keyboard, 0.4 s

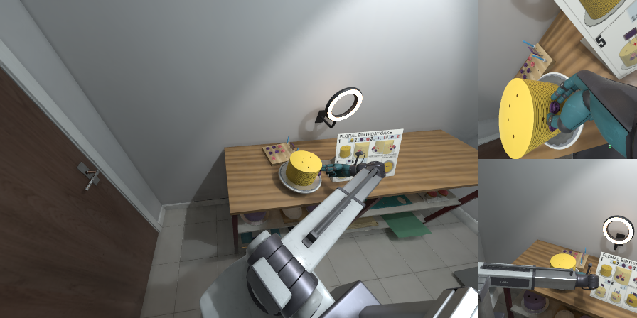R 465 675 592, -97 22 6, 19 66 72, 29, tips 14 23 122, 24 65 122, 6 69 123, -7 29 65, -17 30 57. Base. Camera 1655, 0 71 71, 100 0 0

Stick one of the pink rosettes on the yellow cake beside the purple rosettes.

> d22 r24 w13 i2 q4 l7 z8 thumb 1 1 1 index 0 5 0 middle 0 2 0 ring 0 2 7 little 0 2 11
